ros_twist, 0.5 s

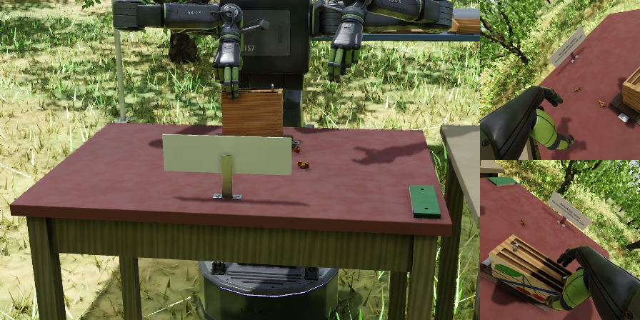R 361 -52 154, 1 6 -100, 100 0 1, 70, tips 15 4 124, 23 89 126, 6 89 126, -10 41 60, -21 39 54. L 409 241 216, -2 -2 -100, -97 23 1, 69, tips 15 -5 124, 24 -88 125, 7 -89 125, -10 -40 66, -21 -39 59. Base. Camera 2294 262 616, -93 -15 -32, -15 99 -2

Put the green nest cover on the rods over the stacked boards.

right_twist: {linear: {x: 0.000, y: -0.001, z: 0.037}, angular: {x: 0.00, y: 0.00, z: 0.00}}
right_gripper: {position: 0.069}
right_thumb: {thumb_x: 0.000, thumb_y: 0.003, thumb_z: 0.000}
right_index: {index_x: 0.000, index_y: 0.000, index_z: 0.000}
right_middle: {middle_x: 0.000, middle_y: 0.000, middle_z: 0.000}
right_ring: {ring_x: 0.000, ring_y: 0.001, ring_z: 0.001}
right_little: {little_x: 0.002, little_y: 0.000, little_z: 0.004}
left_twist: {linear: {x: 0.000, y: 0.000, z: 0.000}, angular: {x: 0.00, y: 0.00, z: 0.00}}
left_gripper: {position: 0.069}
left_thumb: {thumb_x: 0.000, thumb_y: 0.000, thumb_z: 0.000}
left_index: {index_x: 0.000, index_y: 0.000, index_z: 0.000}
left_middle: {middle_x: 0.000, middle_y: 0.000, middle_z: 0.000}
left_ring: {ring_x: 0.000, ring_y: 0.000, ring_z: 0.000}
left_little: {little_x: 0.000, little_y: 0.000, little_z: 0.000}
cmd_vel: {linear: {x: 0.000, y: 0.000}, angular: {z: 0.000}}
